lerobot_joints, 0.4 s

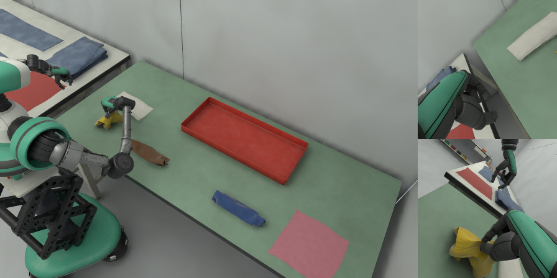R joints 44 36 -44 100 92 -65 -52, 460 -18 94, 2 32 -95, 2 95 32, 0, tips 14 38 125, 16 52 126, 7 45 63, -10 43 56, -22 42 51. L joints 66 86 -65 132 59 -60 49, 444 272 148, 0 -1 -100, -100 8 0, 16, tips 15 -25 125, 15 -68 125, 7 -44 74, -10 -40 66, -21 -39 60. Torso joints 253. Base. Camera -229 -1110 1274, 55 36 -76, 57 -82 3
{"right_j1.pos": 44.4, "right_j2.pos": 36.0, "right_j3.pos": -43.5, "right_j4.pos": 99.6, "right_j5.pos": 92.5, "right_j6.pos": -65.2, "right_j7.pos": -52.0, "right_grip.pos": 0, "right_thumb_x.pos": 14.5, "right_thumb_y.pos": 38.4, "right_thumb_z.pos": 124.8, "right_index_x.pos": 16.5, "right_index_y.pos": 52.3, "right_index_z.pos": 125.9, "right_middle_x.pos": 6.6, "right_middle_y.pos": 44.8, "right_middle_z.pos": 62.7, "right_ring_x.pos": -10.4, "right_ring_y.pos": 42.9, "right_ring_z.pos": 55.6, "right_little_x.pos": -22.1, "right_little_y.pos": 42.1, "right_little_z.pos": 50.8, "left_j1.pos": 66.4, "left_j2.pos": 85.8, "left_j3.pos": -65.0, "left_j4.pos": 131.7, "left_j5.pos": 58.6, "left_j6.pos": -60.4, "left_j7.pos": 48.8, "left_grip.pos": 16, "left_thumb_x.pos": 15.0, "left_thumb_y.pos": -25.4, "left_thumb_z.pos": 124.8, "left_index_x.pos": 15.5, "left_index_y.pos": -68.5, "left_index_z.pos": 125.2, "left_middle_x.pos": 6.6, "left_middle_y.pos": -43.5, "left_middle_z.pos": 73.8, "left_ring_x.pos": -9.8, "left_ring_y.pos": -39.8, "left_ring_z.pos": 66.3, "left_little_x.pos": -21.5, "left_little_y.pos": -38.7, "left_little_z.pos": 59.9, "t1.pos": 253.4, "forward.pos": 0.0, "left.pos": 0.0, "turn_left.pos": 0.0}

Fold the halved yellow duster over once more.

{"right_j1.pos": 38.6, "right_j2.pos": 38.8, "right_j3.pos": -39.7, "right_j4.pos": 97.1, "right_j5.pos": 98.6, "right_j6.pos": -64.6, "right_j7.pos": -62.0, "right_grip.pos": 0, "right_thumb_x.pos": 20.6, "right_thumb_y.pos": 78.5, "right_thumb_z.pos": 103.1, "right_index_x.pos": 25.9, "right_index_y.pos": 12.4, "right_index_z.pos": 100.9, "right_middle_x.pos": 6.6, "right_middle_y.pos": 44.5, "right_middle_z.pos": 63.3, "right_ring_x.pos": -10.7, "right_ring_y.pos": 43.2, "right_ring_z.pos": 55.5, "right_little_x.pos": -21.5, "right_little_y.pos": 41.3, "right_little_z.pos": 51.0, "left_j1.pos": 66.4, "left_j2.pos": 85.8, "left_j3.pos": -65.0, "left_j4.pos": 131.7, "left_j5.pos": 58.6, "left_j6.pos": -60.4, "left_j7.pos": 48.8, "left_grip.pos": 17, "left_thumb_x.pos": 14.6, "left_thumb_y.pos": -25.3, "left_thumb_z.pos": 124.6, "left_index_x.pos": 15.4, "left_index_y.pos": -68.0, "left_index_z.pos": 125.1, "left_middle_x.pos": 6.5, "left_middle_y.pos": -43.4, "left_middle_z.pos": 73.6, "left_ring_x.pos": -9.8, "left_ring_y.pos": -39.9, "left_ring_z.pos": 66.4, "left_little_x.pos": -21.3, "left_little_y.pos": -38.7, "left_little_z.pos": 60.0, "t1.pos": 253.4, "forward.pos": 0.0, "left.pos": 0.0, "turn_left.pos": 0.0}
